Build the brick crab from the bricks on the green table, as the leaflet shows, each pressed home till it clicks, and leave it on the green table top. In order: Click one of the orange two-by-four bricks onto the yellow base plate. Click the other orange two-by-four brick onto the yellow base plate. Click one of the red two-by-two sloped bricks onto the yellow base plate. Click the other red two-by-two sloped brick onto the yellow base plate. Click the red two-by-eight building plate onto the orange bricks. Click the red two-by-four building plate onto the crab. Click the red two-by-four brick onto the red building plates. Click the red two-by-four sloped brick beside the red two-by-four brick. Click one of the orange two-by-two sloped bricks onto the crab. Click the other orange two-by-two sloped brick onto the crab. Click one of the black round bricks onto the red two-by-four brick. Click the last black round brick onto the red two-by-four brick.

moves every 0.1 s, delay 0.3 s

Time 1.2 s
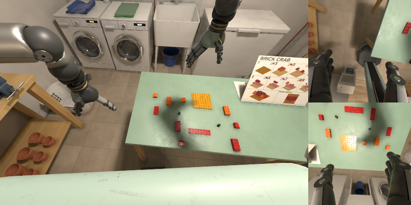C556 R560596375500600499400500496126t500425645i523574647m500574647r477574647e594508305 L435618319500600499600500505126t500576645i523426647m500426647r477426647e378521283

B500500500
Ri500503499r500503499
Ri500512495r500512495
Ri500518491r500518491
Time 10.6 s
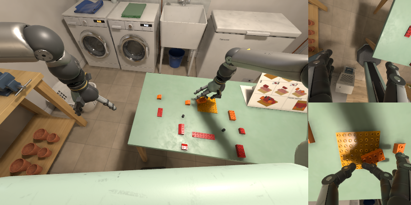C556 R591663370499600500401499510016t500481644i523594636m500515646r477594636e612554309 L435618320500600499600500505126t500576645i523426647m500426647r477426647e376521283

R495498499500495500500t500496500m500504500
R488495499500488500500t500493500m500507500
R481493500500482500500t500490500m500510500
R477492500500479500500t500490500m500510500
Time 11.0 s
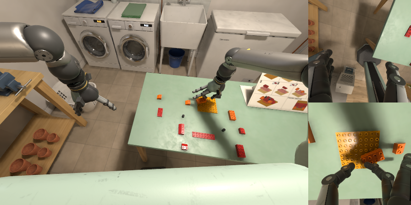C556 R591662370500600501401500510022t500479645i523602630m500519647r477603629e612554309 L435618320500600499600500505126t500576645i523426647m500426647r477426647e377521283

R481493499500483500500
R488495499500490500500
R494498499499495500500
hold
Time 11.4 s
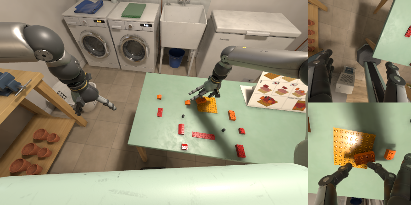C556 R584660371500600500401500486039t500471645i523603629m500528647r477603629e610552311 L435618320500600499600500505126t500576645i523426647m500426647r477426647e377521283

R500499499
hold
hold
hold
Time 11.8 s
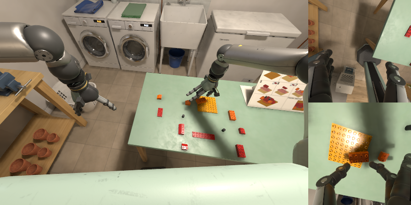C556 R580659371500600499403500476046t500467645i523603629m500531647r477603629e608551312 L435618320500600499600500505126t500576645i523426647m500426647r477426647e377521283

R500505499501500500500
R499512498501500499500
R500515498
R499514500t500502500m500498500
R500510499t500506500m500494500
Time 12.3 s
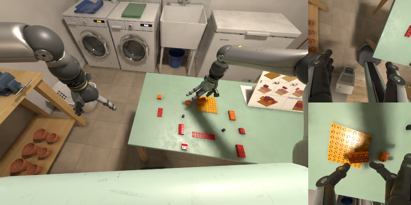C556 R580661371500600500403500477047t500467645i523603629m500531647r477603629e608552312 L435618320500600499600500505126t500576645i523426647m500426647r477426647e377521283

R500505498t500509500m500491500
R500502499t500511500m500489500
Rt500503499i500499500m500494499r500499501
R500502499t500504498i500497502m500491497r500497503
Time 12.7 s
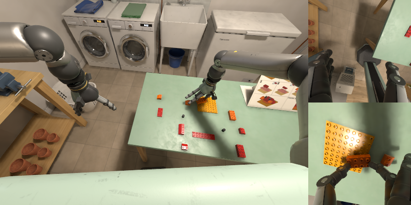C556 R580666371501600500403501477043t500469645i523603629m500530647r477603629e606555313 L435618320500600499600500505126t500576645i523426647m500426647r477426647e377521283

Ri500496503r500495504
Ri500495504r500495504
Rt500506499i500495504m500490498r500496503
Rt500507499i500494504m500489498r500494505
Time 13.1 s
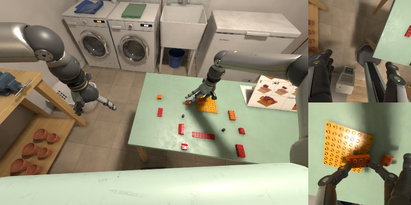C556 R580666371501600500403501477036t500472645i523600631m500526646r477601630e606556313 L435618320500600499600500505126t500576645i523426647m500426647r477426647e377521284

Rt500508498i500494505m500488497r500494505
Rt500509498i500494504m500487496r500493505
R501496499t500510498i500494504m500485496r500497502
R502490499500502500500t500511497i500493504m500484495r500499501
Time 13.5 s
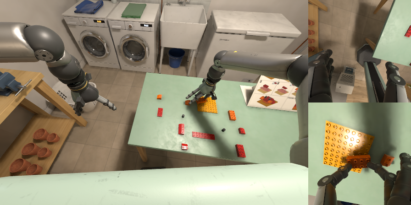C556 R580666371501600500403501477036t500472645i523594635m500526646r477596635e606556313 L435618320500600499600500505126t500576645i523426647m500426647r477426647e377521284

R512485499500508501500i500493504r500497502
R522485498500515501500t500508498i500493504m500489497r500495503
R525493497500521500500t500505499i500494503m500493498r500498502e508497494
R521502497500523500500i500497501r500499500
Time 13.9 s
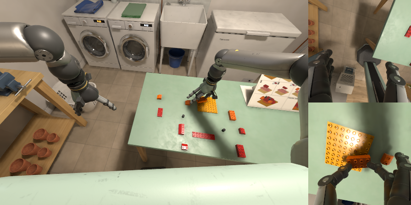C556 R581664371501600500402501479035t500472645i523587640m500526646r477591638e607555312 L435618320500600499600500505126t500576645i523426647m500426647r477426647e377521283

R513505499500517500500i500499500m500492498
R503506499500509500500t500506499m500490498r500499501
R499503499500504500500t500505499i500499501m500492498r500496502
R499500499i500501500m500493498r500497502
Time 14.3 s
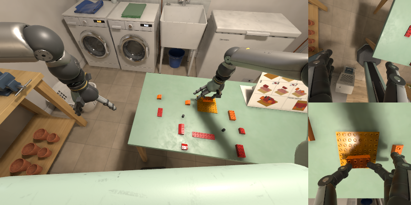C556 R591662370500600500400500509035t500472645i523581643m500526646r477587641e612554309 L435618320500600499600500505126t500576645i523426647m500426647r477426647e376521284

Ri500502500r500501499
Ri500502499r500501499
Ri500502499r500501499
hold
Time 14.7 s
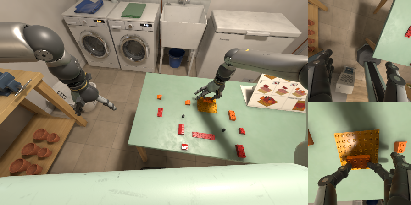C556 R591664370500600500401500515035t500472645i523581643m500525646r477584642e612555309 L435618320500600499600500505126t500576645i523426647m500426647r477426647e377521283

Rr500498501
hold
hold
hold
R499499499
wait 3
R499501497
R499502497
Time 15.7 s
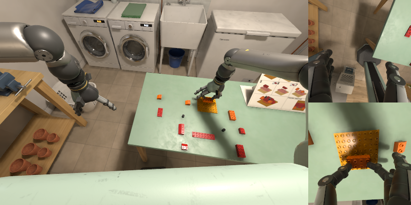C556 R591664370500600500401500514035t500472645i523584642m500525646r477584642e611555309 L435618320500600499600500505126t500576645i523426647m500426647r477426647e377521283

R500503497
R500503498
hold
hold
hold
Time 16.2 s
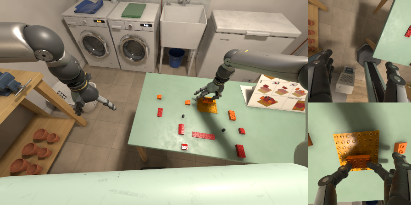C556 R590665370500600500401500514035t500472645i523584642m500525646r477584642e612556309 L435618320500600499600500505126t500576645i523426647m500426647r477426647e377521283

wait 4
R500500499500499500500
hold
R500501499
R500502499
R500506499
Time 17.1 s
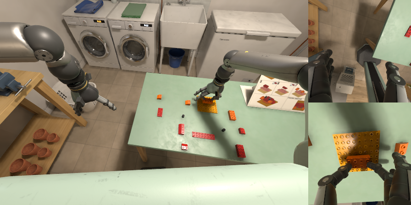C556 R591665370500600500401500514035t500472645i523584642m500525646r477584642e611556309 L435618320500600499600500505126t500576645i523426647m500426647r477426647e377521283

R500510499t500506499i500499500m500491498r500499500
R500514499t500507498i500497501m500489497r500497501
R501518499t500508498i500496502m500488497r500496502
R501519499t500510498m500486496r500496502
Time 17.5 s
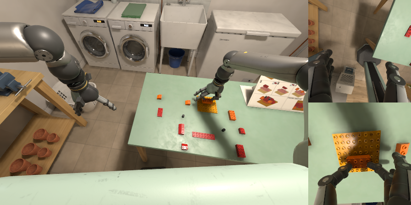C556 R591666370500600500401500514035t500473645i523584642m500526646r477584642e611557310 L435618320500600499600500505126t500576645i523426647m500426647r477426647e377521284

Rt500511498i500497502m500485496
Rm500484496r500498501
Ri500498501m500484497
R502516498r500499501
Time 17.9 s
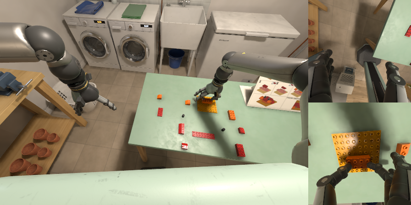C556 R591667372501600501401501514036t500471644i523580644m500525645r477580644e611558312 L436618321500600500600500505126t500576645i523426647m500426647r477426647e378521286

R502509498
R502501498
R502499498
R501499498
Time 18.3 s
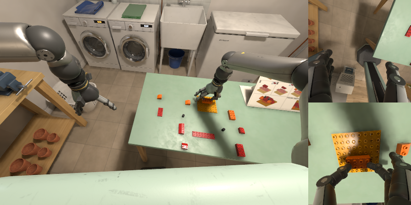C556 R591667372502600500401502514036t500471643i523578645m500525645r477579645e610558312 L436618321500600500600500505126t500576645i523426647m500426647r477426647e378521286

hold
hold
R500499498t500508499m500489497
Rt500505499i500501500m500493498r500501499
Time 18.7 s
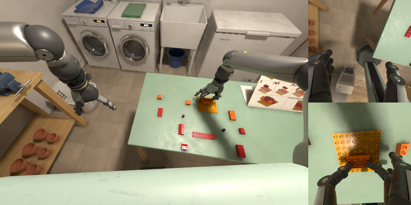C556 R590666370500600500401500514035t500472644i523578645m500525646r477578645e611557309 L435618320500600499600500505126t500576645i523426647m500426647r477426647e377521283

Ri500503498r500503498
Ri500504498r500504498
Ri500504498r500504498
R500499499
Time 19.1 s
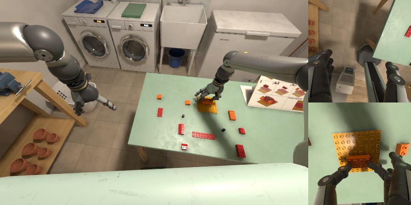C556 R591666370500600500401500513035t500473645i523579645m500526647r477578645e611557309 L435618320500600499600500505126t500576645i523426647m500426647r477426647e377521283

hold
Ri500502499r500502499
R500500499
R500504499
R500509498
R500514498t500506499i500499500m500491498r500499500
R500517498t500507499i500497501m500490498r500497501
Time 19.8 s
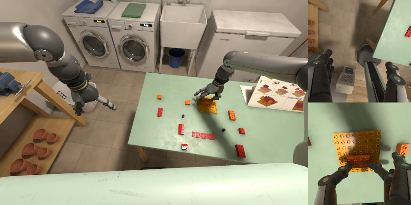C556 R591666370500600500401500514035t500473645i523584642m500526647r477583643e611557309 L435618320500600499600500505126t500576645i523426647m500426647r477426647e377521283

R501516498t500509498i500496502m500488497r500496502
Rt500510498i500496502m500486496
Rt500511498m500485496r500497502
Rm500484496
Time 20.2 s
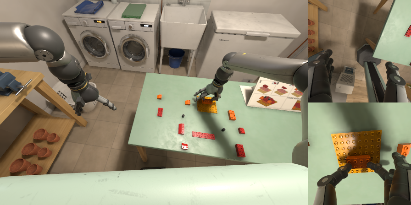C556 R591668371501600501401501514036t500472644i523583643m500525646r477582643e611558311 L435618320500600500600500505126t500576645i523426647m500426647r477426647e377521285

R501513498
R501506498t500508499i500505497m500489498r500505497
R501499498t500501500i500514492m500499500r500514492
R501497499t500496501i500519489m500505501r500523485
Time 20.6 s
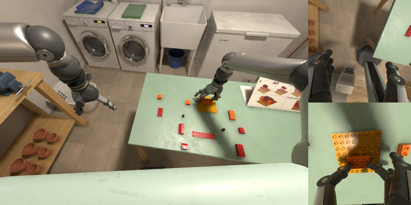C556 R591668371501600500401501514036t500472644i523579644m500525645r477579645e611558311 L436618321500600499600500505126t500576645i523426647m500426647r477426647e378521285

R501496498t500495501i500517489m500506501
R500496497t500494501i500511491m500507501
Ri500506495m500503500r500504496
Rt500499500
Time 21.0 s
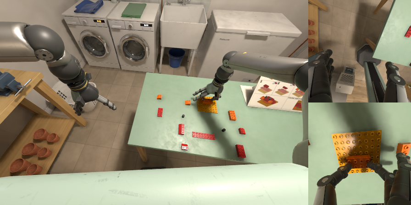C556 R591667370500600500401501513038t500471644i523594636m500527646r477595635e611557309 L435618320500600499600500505126t500576645i523426647m500426647r477426647e377521283

Ri500502498r500501499
Rr500504496
Rr500504496
R500496499
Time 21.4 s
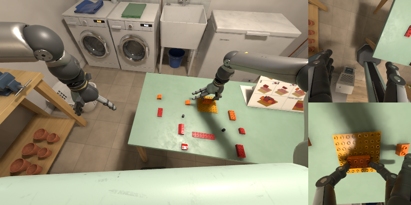C556 R591666370500600500401500514046t500467645i523603629m500531646r477599632e612557309 L435618320500600499600500505126t500576645i523426647m500426647r477426647e377521284

R500491499r500504496
R503486496501504500500r500504496
R509481492500511500500
R519481485500521500500e517491486
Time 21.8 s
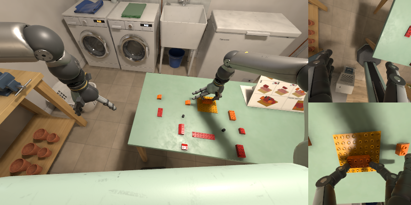C556 R591666370500600500401500513046t500467645i523602629m500531646r477600632e612557309 L435618320500600499600500505126t500576645i523426647m500426647r477426647e377521283

R528485479500530500500e522492481
R533490475500536500500
R535493473500539501500
R536496472500541501500
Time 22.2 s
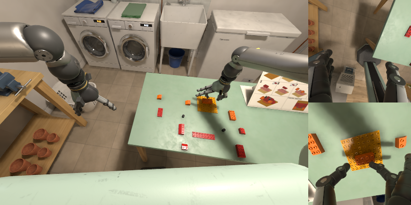C556 R597658365500600501407500536046t500467645i523602629m500531646r477600632e617553304 L435618320500600499600500505126t500576645i523426647m500426647r477426647e377521283

R536499473499541500500
R534501474499541500500
R532502476500541500500
R525506480500536500500
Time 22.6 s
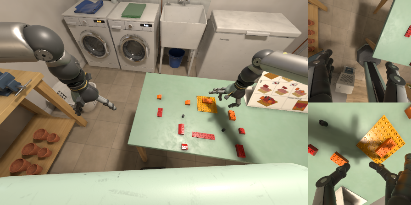C556 R612656355500600501442500582046t500467645i523602629m500531646r477600632e629553292 L435618320500600499600500505126t500576645i523426647m500426647r477426647e376521284

R516511487500530500500
R507512493500522500500e500501500
R502509497500513500500e498500504
R499503500501506500500e499502502
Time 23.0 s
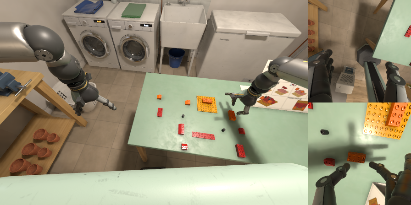C556 R624658346500600500496500600046t500467645i523602629m500531646r477600632e636555281 L435618320500600499600500505126t500576645i523426647m500426647r477426647e376521284

R499501499
R499499499500500500500
hold
R499499499
